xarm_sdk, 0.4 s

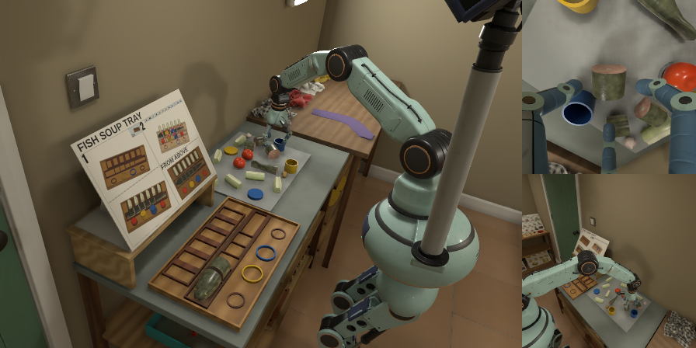R 539 -323 81, 1 0 -100, 97 23 1, 74, tips 0 -45 147, 39 22 147, -39 23 146. Base. Camera 90 1057 885, 27 -78 -56, -91 -40 11
arm.set_servo_cartesian([539.2, -322.9, 81.3, 179.7, 0.2, 103.4])
arm.set_gripper_position(443)
arm.move_thumb(0.0, -45.0, 146.5)
arm.move_index(39.2, 22.4, 146.8)
arm.move_middle(-38.8, 22.7, 146.2)
base.move(0.0, 0.0, 0.0)

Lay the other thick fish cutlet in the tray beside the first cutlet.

arm.set_servo_cartesian([537.9, -321.4, 61.6, 179.7, 0.3, 102.9])
arm.move_thumb(0.0, -45.5, 146.5)
arm.move_index(38.9, 22.3, 146.0)
arm.move_middle(-38.9, 22.8, 146.2)
